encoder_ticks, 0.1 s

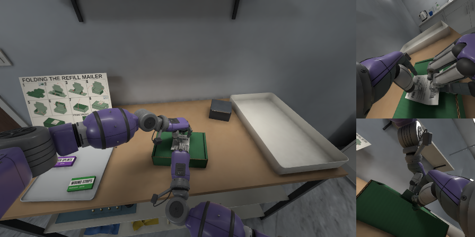R joints 26 17 -70 93 -80 -72 99, 448 -3 90, 87 -7 -50, 49 -4 87, 0, tips 15 44 123, 21 55 125, 4 54 125, -13 51 121. L joints 75 30 -88 82 87 -26 -21, 513 -28 92, 12 -24 -96, -43 86 -26, 13, tips 15 -26 124, 15 -66 125, 6 -43 74, -10 -40 66. Torso joints 527. Base. Head 0 42. Camera 101 0 580, 74 0 -67, 0 -100 0
2339,2239,1256,3108,1142,1226,3180,0,15,44,123,21,55,125,4,54,125,-13,51,121,2902,2388,1044,2979,3034,1758,1807,13,15,-26,124,15,-66,125,6,-43,74,-10,-40,66,527,0,0,2048,2048,2526

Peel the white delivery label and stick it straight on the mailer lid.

2339,2239,1256,3107,1142,1226,3181,0,15,56,117,21,49,123,5,51,123,-12,48,120,2887,2379,1048,2957,3049,1762,1777,14,15,-26,124,15,-67,125,6,-43,74,-10,-40,66,527,0,0,2048,2048,2526
